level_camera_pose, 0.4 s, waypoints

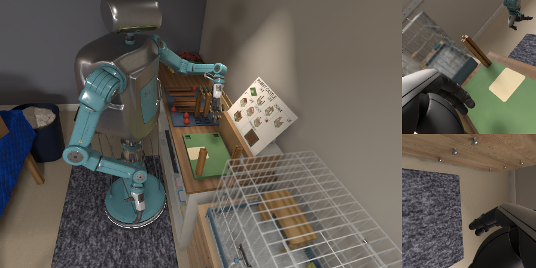R -202 1043 556, -56 83 -7, 61 35 -71, 96, tips 15 -12 123, 21 106 124, 4 106 125. L 189 718 1108, 0 100 0, -8 0 100, 45, tips 15 -17 125, 21 -77 126, 4 -77 125. Base. Camera 1774, 10 65 75, 99 -15 0
R449761389444583493561535429096t500500500i500500500m500500500 L547679527500600500492500600045t500500500i500500500m500500500 B500500500

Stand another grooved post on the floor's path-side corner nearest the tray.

L547679527500600500491500600045m500499500 B450590565
